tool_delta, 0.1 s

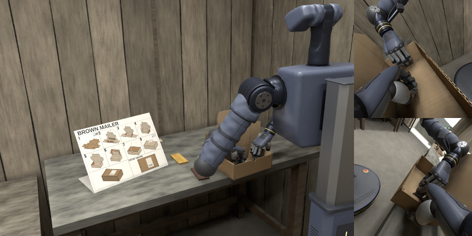R 416 694 1461, -1 100 0, -88 -1 -48, 21, tips 16 32 123, 21 68 125, 4 69 124, -12 68 121, -27 69 109. L 288 706 1414, 14 99 -4, -87 11 -49, 1, tips 16 -42 122, 21 -59 125, 4 -56 124, -12 -60 122, -27 -62 109. Base. Camera 1522, -1 30 96, 100 4 0

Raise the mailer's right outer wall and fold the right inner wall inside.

R499498499500500500479t503523491i499481495m500491498r500496499l499497500 L500503507499501500508t499506502i500500500m500497502r500500500l500500500 B500500500
